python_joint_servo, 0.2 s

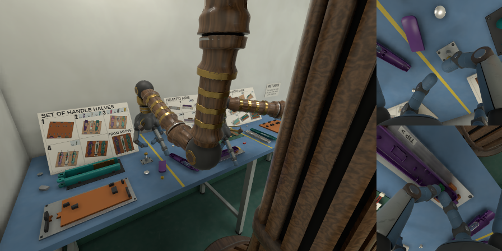R joints 53 29 -115 111 26 -97 -30, 404 0 841, 0 0 -100, -14 99 0, 0, tips 0 -10 178, 141 0 162, 0 9 178, -146 0 158. L joints -63 1 77 113 0 -114 -84, 508 340 907, 0 -1 -100, -34 94 0, 18, tips 0 19 163, 146 0 157, 0 -19 163, -142 0 161. Torso joints 534. Base. Camera -261 475 1339, 84 -38 -39, -41 -91 2
right.servo_j([0.927, 0.505, -2.007, 1.936, 0.453, -1.689, -0.520])
right.gripper.move(0.000)
right.move_thumb(0.000, -0.010, 0.178)
right.move_index(0.141, 0.000, 0.162)
right.move_middle(0.000, 0.009, 0.178)
right.move_ring(-0.146, 0.000, 0.158)
left.servo_j([-1.106, 0.011, 1.345, 1.979, -0.006, -1.984, -1.464])
left.gripper.move(0.018)
left.move_thumb(0.000, 0.019, 0.163)
left.move_index(0.146, 0.000, 0.157)
left.move_middle(0.000, -0.019, 0.163)
left.move_ring(-0.142, 0.000, 0.161)
torso.move(0.534)
base.move(0.000, 0.000, 0.000)

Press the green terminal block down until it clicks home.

right.servo_j([0.944, 0.527, -1.998, 1.995, 0.478, -1.734, -0.515])
right.gripper.move(0.006)
right.move_thumb(0.000, -0.021, 0.179)
right.move_index(0.143, 0.000, 0.160)
right.move_middle(0.000, 0.009, 0.174)
left.servo_j([-1.108, 0.005, 1.344, 1.983, 0.001, -1.985, -1.458])
left.move_ring(-0.146, 0.000, 0.157)
